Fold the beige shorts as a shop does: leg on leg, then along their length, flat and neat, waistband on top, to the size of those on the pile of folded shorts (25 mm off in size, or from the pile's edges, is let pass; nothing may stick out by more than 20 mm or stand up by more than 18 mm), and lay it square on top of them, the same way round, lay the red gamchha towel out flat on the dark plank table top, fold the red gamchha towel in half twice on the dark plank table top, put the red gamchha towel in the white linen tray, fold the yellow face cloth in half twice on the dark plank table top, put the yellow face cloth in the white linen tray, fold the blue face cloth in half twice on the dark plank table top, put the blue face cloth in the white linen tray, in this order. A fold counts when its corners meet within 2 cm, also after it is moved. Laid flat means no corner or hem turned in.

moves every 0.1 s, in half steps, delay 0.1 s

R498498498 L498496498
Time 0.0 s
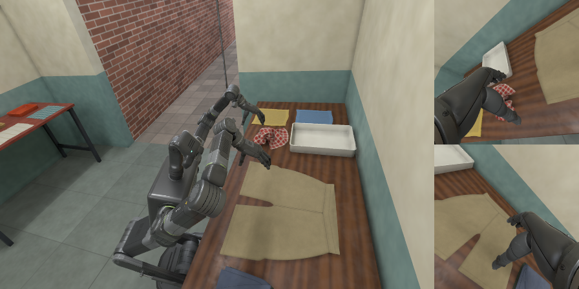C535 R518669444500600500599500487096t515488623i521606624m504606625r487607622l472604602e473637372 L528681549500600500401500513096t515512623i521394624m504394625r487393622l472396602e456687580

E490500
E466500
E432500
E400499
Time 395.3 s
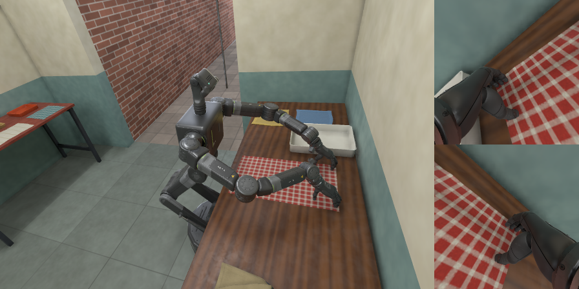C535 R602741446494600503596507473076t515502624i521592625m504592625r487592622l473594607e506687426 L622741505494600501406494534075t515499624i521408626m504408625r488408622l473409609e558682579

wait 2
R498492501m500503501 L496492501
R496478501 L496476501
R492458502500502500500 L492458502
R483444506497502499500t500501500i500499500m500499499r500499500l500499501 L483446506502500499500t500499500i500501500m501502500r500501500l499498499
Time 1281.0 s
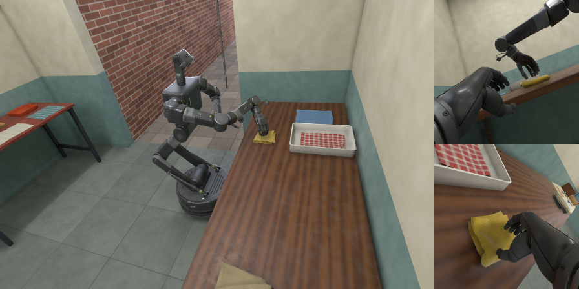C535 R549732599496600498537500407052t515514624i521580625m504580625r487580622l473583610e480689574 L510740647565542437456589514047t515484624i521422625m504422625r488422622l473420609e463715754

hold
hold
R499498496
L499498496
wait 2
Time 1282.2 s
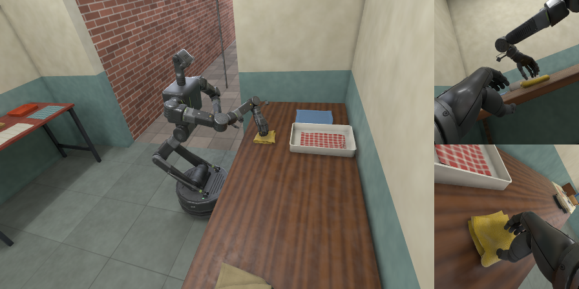C535 R549733599496600498537500407052t515514624i521580625m504580625r487580622l473583610e480689574 L510740647565543437456589514047t515484624i521422625m504422625r488422622l473420609e463715753

R498510501501500502500e503494501
R497510499e503496501
R497510499e502494499
R499510498e502494499
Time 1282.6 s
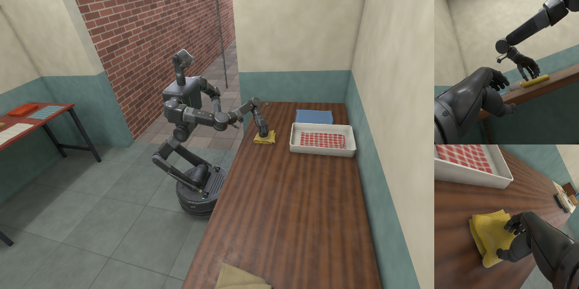C535 R549735599495600498537500407052t515514624i521580625m504580625r487580622l473583610e480687574 L510740647565543437456589514047t515484624i521422625m504422625r488422622l473420609e463715753

R499510498e502494499
R497512499e502494499
R497512499e502494499
R497512499e503494501
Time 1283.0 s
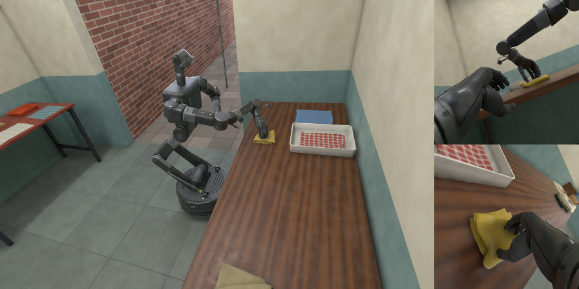C535 R550737599495600498537500407052t515514624i521580625m504580625r487580622l473583610e480686573 L510740647565543437456589514047t515484624i521422625m504422625r488422622l473420609e463715753

R497510499e503494501
R497496499e501502502
Rt499500500
Rm501500500
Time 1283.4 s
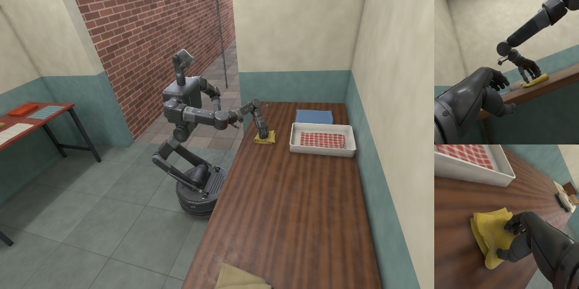C535 R550738599495600498537500407052t516514624i521580625m504580625r487580621l473583610e481684573 L510740647565543437456589514047t515484624i521422625m504422625r488422622l473420609e463715753

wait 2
Rt499501501i499499501
R497500499500498500500
R497502499500492500500
R497504497500486500500t499500500e499494484
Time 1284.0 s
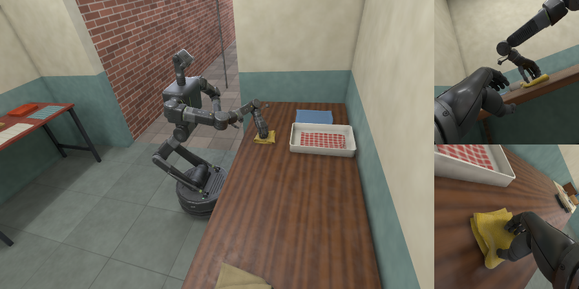C535 R549738599495600498538500408051t515514625i521580626m505580625r487580621l473583610e481685573 L510740647565543437456589514047t515484624i521422625m504422625r488422622l473420609e463715753

R496502495500478500500
R496500495500470500500m499500500
R497502497500468500500t498500499i501499499
R497502497500468500500
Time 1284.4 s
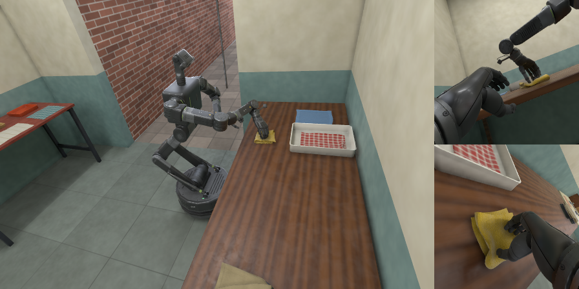C535 R549738598495600497552500415051t515514625i520579626m504580625r487580621l473583610e480684568 L510740647565543437456589514047t515484624i521422625m504422625r488422622l473420609e463715753

R497502497500468500500i501500499
R497500497500468500500t499500500
R496500495500468500500m500501501
R496500495500466500500
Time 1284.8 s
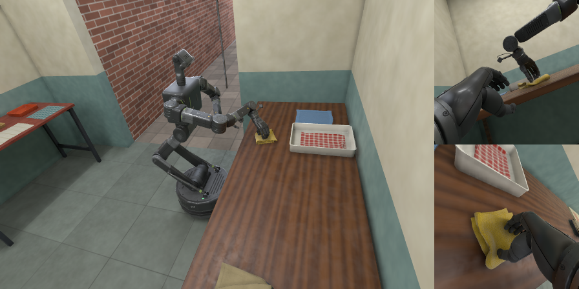C535 R549738598496600496569500427051t514514624i521579625m504579625r487580621l473583610e478684562 L510740647565543437456589514047t515484624i521422625m504422625r488422622l473420609e463715753

R497500497500466500500
R497500497500468500500i500500501e487492468
R495500497502468499500t500501500m501501500
R495500497502468499500
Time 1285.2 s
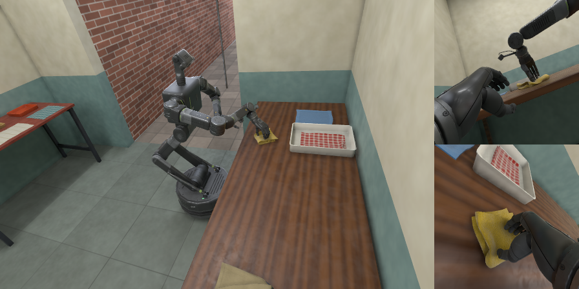C535 R548738597497600495583500444051t514514624i521580625m504580626r487580621l473583610e476684556 L510740647565543437456589514047t515484624i521422625m504422625r488422622l473420609e463715753

R495500497500468500500
R495500497500468500500t500499500
R495500497500468500500t500499500
R495500497502468499500
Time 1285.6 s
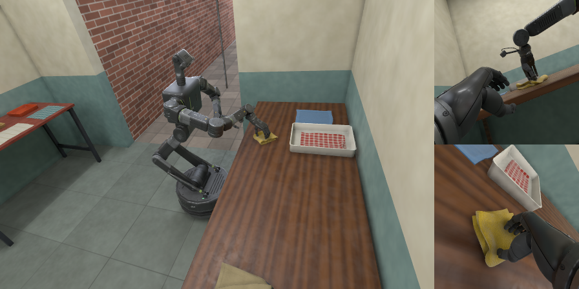C535 R548738597498600494593500463051t515514624i521580626m504580626r487580621l473583610e473683550 L510740647565543437456589514047t515484624i521422625m504422625r488422622l473420609e463715753

R495500497500468500500
R493500498500468500500e485492473
R493500498500468500500m500500499
R493500498503468501500
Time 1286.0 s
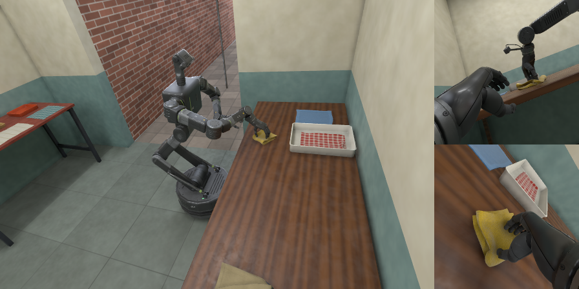C535 R547738597499600494599500484051t515514624i521580626m504580626r487580621l473583610e470682545 L510740647565543437456589514047t515484624i521422625m504422625r488422622l473420609e463715753

R493500498503468501500i500499499
R493500498500468500500m499501500
R491500499500468500500
R491500499500468500500
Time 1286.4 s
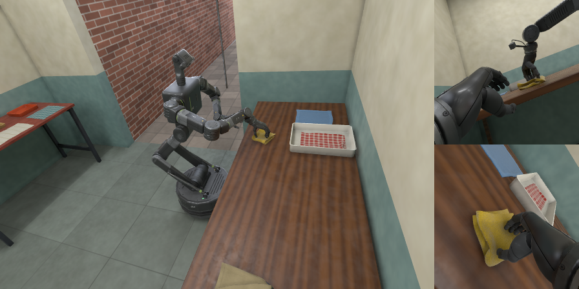C535 R546738597500600494600500505051t515514624i521580625m504580625r487580621l473583610e467681541 L510740647565543437456589514047t515484624i521422625m504422625r488422622l473420609e463715753

R492500501500468500500m500500501
R492500501500468500500t500499501
R492500501502468499500i500500501e491490486
R491500499502468499500
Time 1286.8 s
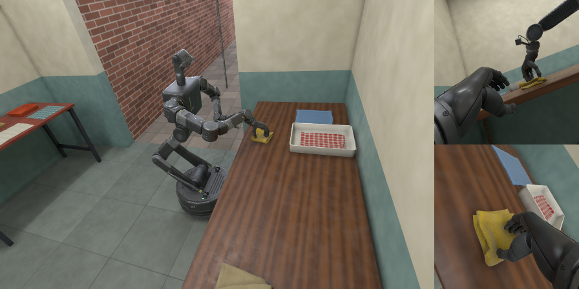C535 R545738597501600494596500527051t515514625i521580625m503580625r487580621l473583610e465681538 L510740647565543437456589514047t515484624i521422625m504422625r488422622l473420609e463715753

R491500499500468500500
R490500501500468500500m501500500
R490500501500470500500t499499499
R490500501500470500500
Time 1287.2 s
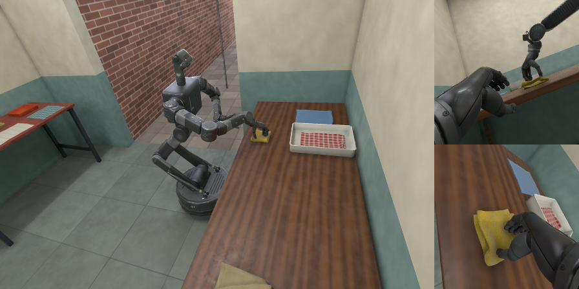C535 R543738598503600495588500547051t515514625i521580626m504580625r487580621l473583610e464679536 L510740647565543437456589514047t515484624i521422625m504422625r488422622l473420609e463715753

R490500501500468500500t499498499
R488500502500468500500
R488500502501468502500i500499499m500501500
R489500504501468502500
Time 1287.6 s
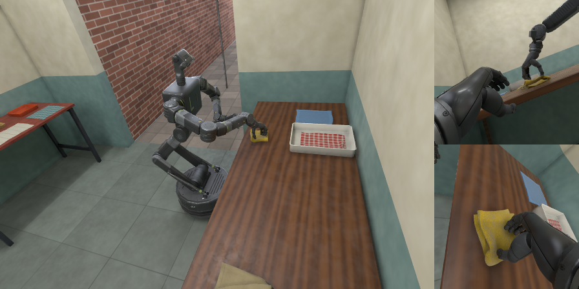C535 R541738598504600495576500565051t515514624i521580626m504580625r487580621l473583610e463679534 L510740647565543437456589514047t515484624i521422625m504422625r488422622l473420609e463715753

R489500504500468500500
R487500504500468500500
R487500504500468500500i501500500
R487500504500470500500t500500501
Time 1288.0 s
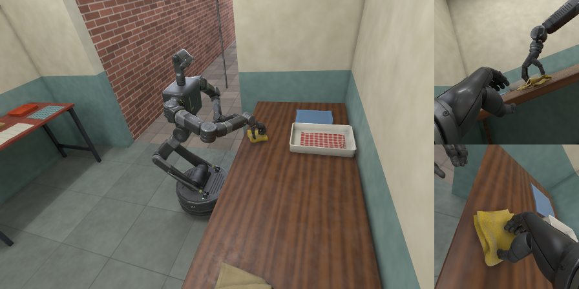C535 R539738599504600496560500580052t514513624i521579625m504580625r487580621l473583610e462680534 L510740647565543437456589514047t515484624i521422625m504422625r488422622l473420609e463715753

R485500505500470500500e503504503
R485498505500468500500i500500501e504502505
R485500505500468500500e504504507
R483500506500468500500
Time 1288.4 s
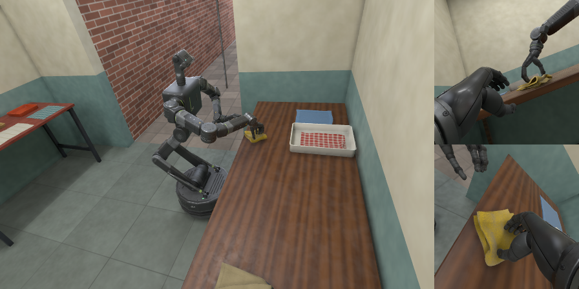C535 R537738600505600497542500591051t514514625i521580625m504580625r487580621l473583610e463681535 L510740647565543437456589514047t515484624i521422625m504422625r488422622l473420609e463715754

R483500506501468502500t501500500
R483500506501468502500
R483500506500468500500
R481500506500470500500
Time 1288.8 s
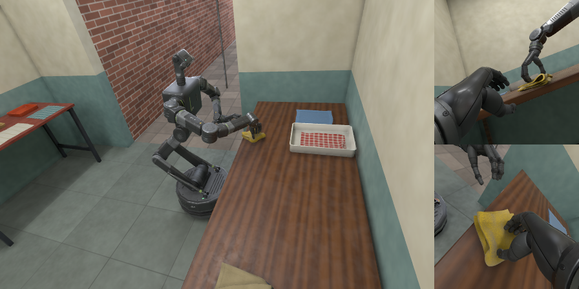C535 R534738601505600499522500598051t514514625i521579626m504580625r487580621l473583610e464683537 L510740647565543437456589514047t515484624i521422625m504422625r488422622l473420609e463715753

R481500506500470500500t501500500
R481500506500468500500
R481500506498468501500
R480500509498468501500t501500499i500500499
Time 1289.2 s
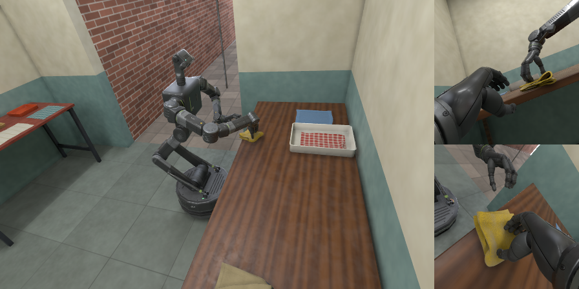C535 R530738603506600500500500600051t515514625i521579626m504580625r487580621l473583610e465684539 L510740647565543437456589514047t515484624i521422625m504422625r488422622l473420609e463715753

R479500507500468500500
R477500508500468500500e510496511
R477500508500468500500t501500500i500501500
R480500509500472500500
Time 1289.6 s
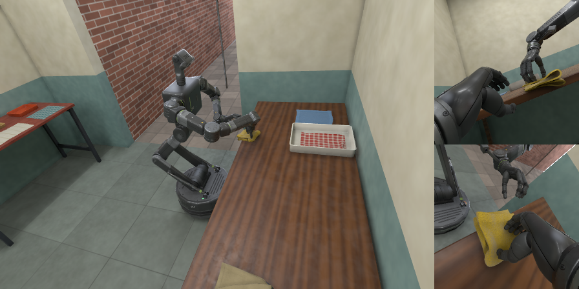C535 R527738605506600501479500598052t515513624i521579625m504580625r487580621l473583610e467684541 L510740647565543437456589514047t515484624i521422625m504422625r488422622l473420609e463715753

R483500506500476500500m499500501
R487500504498484501500t501501501
R492500503498490501500i500501501
hold
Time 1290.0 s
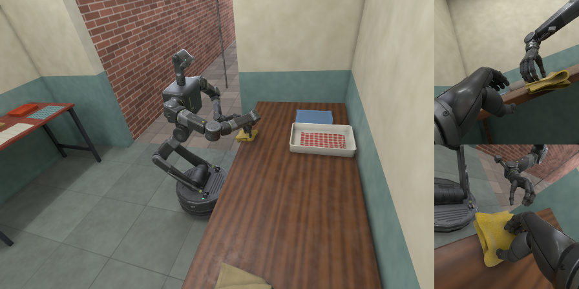C535 R524738606505600502465500594052t516513624i521580625m503579626r487580621l473583610e468684543 L510740647565543437456589514047t515484624i521422625m504422625r488422622l473420609e463715753

Rt500501500m500501500
hold
Rt500501500m501501500
R497500499
R497500499500498500500t499501500m501501500
R497500499500496500500m500501499
R498500501500492500500m500501499
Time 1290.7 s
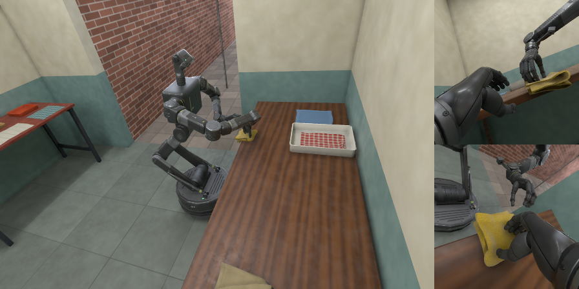C535 R523738606505600502462500593051t515514625i521580626m504580626r487580621l473583610e469684544 L510740647565543437456589514047t515484624i521422625m504422625r488422622l473420609e463715753

R498500501500490500500
R496500501500490500500t499501499i501500499
R496500501500490500500
R496500501500490500500
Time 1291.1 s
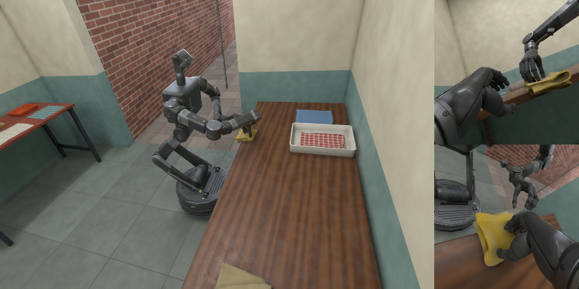C535 R523738607505600502457500590051t515514624i521580625m504580625r487580621l473583610e470684545 L510740647565543437456589514047t515484624i521422625m504422625r488422622l473420609e463715753

R498500501500492500500m500500501
R500500500500494500500
hold
R497498499t500500501i500501501
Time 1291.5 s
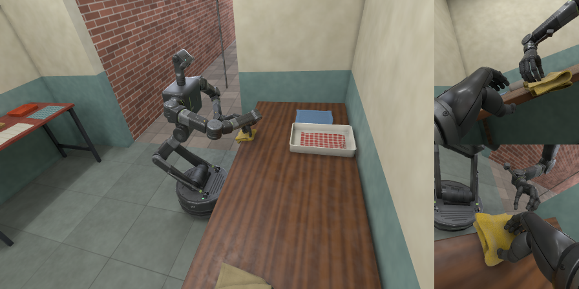C535 R523738607505600503452500588050t515514624i521580625m504580625r487580621l473583610e471684547 L510740647565543437456589514047t515484624i521422625m504422625r488422622l473420609e463715753

hold
hold
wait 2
R499482498i499500500
R499464498t500499500
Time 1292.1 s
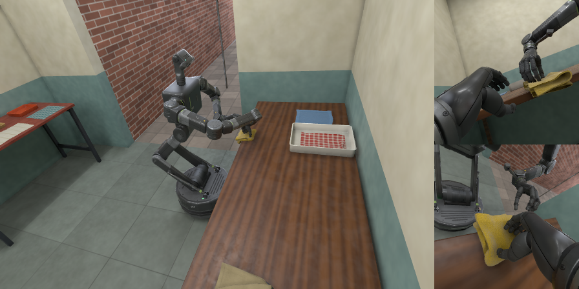C535 R523738607505600502452500588051t515515625i521580626m504580625r487580621l473583610e471684547 L510740647565543437456589514047t515484624i521422625m504422625r488422622l473420609e463715753

R499454498
R497456499e502474493
R497466499500502500500i501500500
R497480497500506500500
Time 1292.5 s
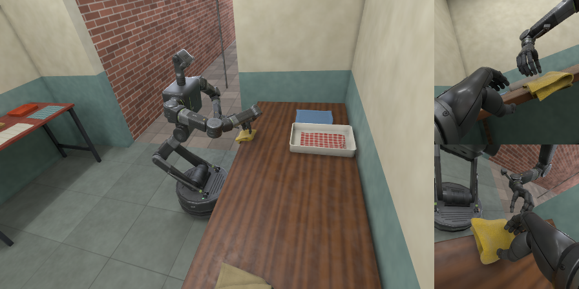C535 R523730607505600502452500588051t515514625i520580626m504580626r487580621l473583610e471680546 L510740647565543437456589514047t515484624i521422625m504422625r488422622l473420609e463715753

R496490493501510502500
R497490491503514501500
R497492491502516499500 L497498497
R496492489500520500500
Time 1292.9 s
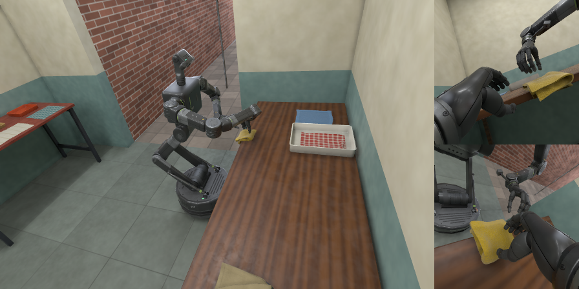C535 R523728606504600503458499591051t515514625i521580626m504580626r487580621l473583610e470679544 L510740647565543437456589514047t515484624i521422625m504422625r488422622l473420609e463715753

R494492487500522500500
R493492485501526502500 L497498499
R493494485503528501500
R494494483503530501500i500499500l500499500 L497498497
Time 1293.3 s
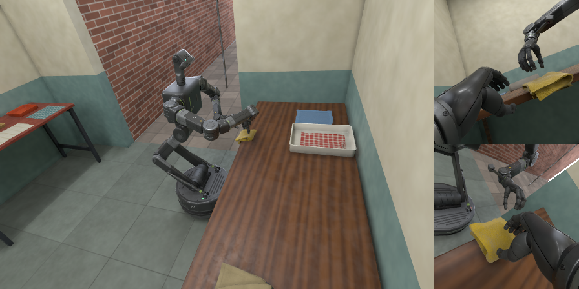C535 R522727603504600502473499596051t515514625i521580626m504580626r487580621l473583610e466679539 L510740646565543437456589514047t515484624i521422625m504422625r488422622l473420609e463715753

R492494484503532501500
R492494484503534501500e472492465 L495498497
R492496484503534501500
R494496481501534502500
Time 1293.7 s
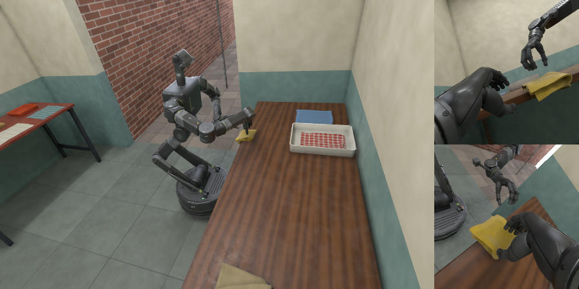C535 R521726600504600503495497600051t515514625i521579626m504580626r487580621l473582610e461679532 L509740646565543437456589514047t515484624i521422625m504422625r488422622l473420609e463715753

R494496481501536502500 L497498499
R494496481503536501500 L497498497
R492496484503536501500
R492496484503536501500t500501500m500499500 L497498497
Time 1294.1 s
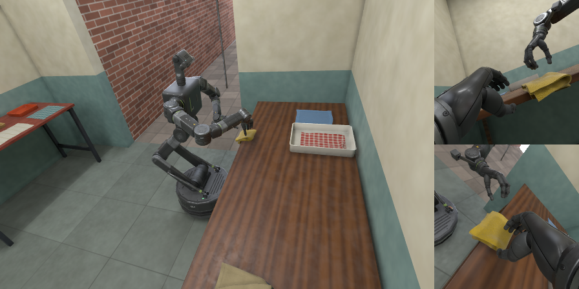C535 R520725597503600503520496598051t515514625i521579626m504580626r487580621l473582610e455678527 L509740646565543437456589514047t515484624i521422625m504422625r488422622l473420609e463715753

R493496485503536501500 L497500497
R495498485503536501500 L497500497
R495498485503534501500
R496498487503532501500e478484484 L497498499
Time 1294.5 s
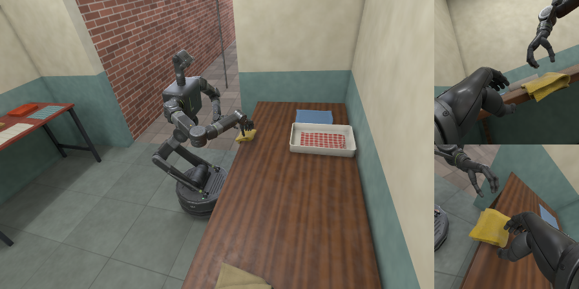C535 R519725594503600504543495590050t515514625i521579626m504579626r487580621l473582610e449677522 L509740645565543437456589514047t515484624i521422625m504422625r488422622l473420609e462716753

R496498489503532501500 L497498497
R495498491503530501500 L497498497
R495498491503528501500 L497500497
R496498493503526501500i500499500r500499500 L497498497
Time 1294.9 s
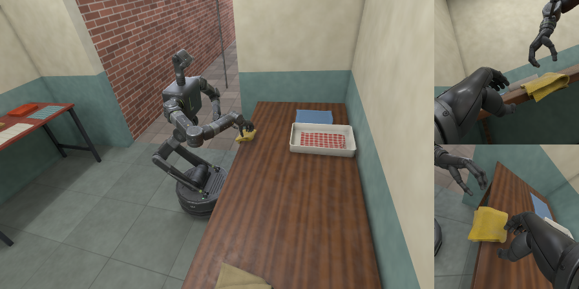C535 R518725592503600505561494579050t515515625i521579626m504579626r487580621l473582610e445674519 L508740645565543437456589514047t515484624i521422625m504422625r488422622l473420609e462716752

R496498495502524499500 L497498497
R495500497504524499500 L497498497
R491500499508524497500 L497498497
R489500497508524497500 L497498497
